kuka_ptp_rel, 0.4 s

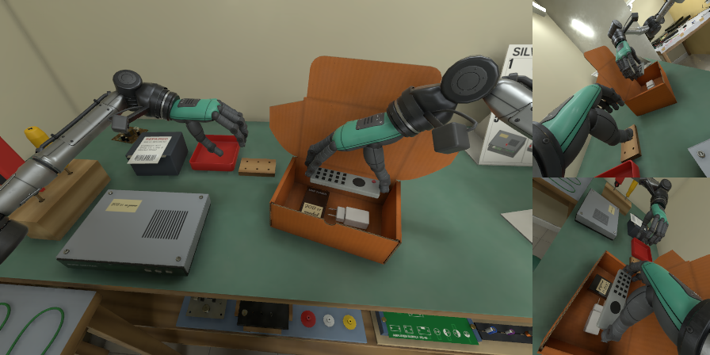R joints 75 50 -56 109 92 -74 -21, 483 -91 131, 1 0 -100, 27 96 0, 96, tips 16 -24 117, 22 111 122, 4 112 123, -12 105 122, -28 103 103. L joints 66 44 -44 74 125 -78 -72, 564 148 131, 1 -51 -86, -1 86 -51, 49, tips 15 -15 125, 20 -79 125, 4 -79 125, -13 -79 122, -27 -81 109. Torso joints 205. Base. Head 7 34. Camera 164 11 436, 71 10 -70, 12 -99 -2

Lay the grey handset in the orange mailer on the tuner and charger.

R: PTP_REL {A1 -1.69, A2 -0.38, A3 -0.86, A4 -1.28, A5 -1.23, A6 1.61, A7 -1.66}
R: SET_thumb({thumb_x 0.9, thumb_y 3.5, thumb_z 1.0})
R: SET_index({index_x -0.6, index_y -3.2, index_z 0.8})
R: SET_middle({middle_x 1.0, middle_y -0.7, middle_z -0.1})
L: PTP_REL {A1 0.06, A2 -0.12, A3 0.00, A4 -0.23, A5 -0.05, A6 -0.11, A7 -0.05}
L: GRIP(48.7)
